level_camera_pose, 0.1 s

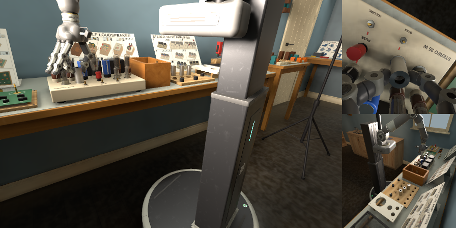R -395 144 776, -2 100 -3, -52 -4 -85, 24, tips 0 -24 174, 30 108 170, 0 23 177, -30 101 174. Base. Camera 1086, 1 41 91, 100 -4 0
R401536444498600497448496415024t500500500i500500500m500500500r500500500 B500500500

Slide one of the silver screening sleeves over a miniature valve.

R401536444498600496448496415009t500530486m500454474r500506496
